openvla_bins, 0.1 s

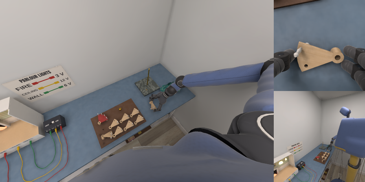R 155 131 1013, -45 54 71, -19 -84 51, 89, tips 0 -57 177, 15 55 178, -15 55 178. Base. Head -14 54. Camera 935, 0 -58 -81

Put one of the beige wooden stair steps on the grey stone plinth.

127 128 128 128 128 128 149 128 128 128 128 128 128 128 128 128 128 128 128 128 128
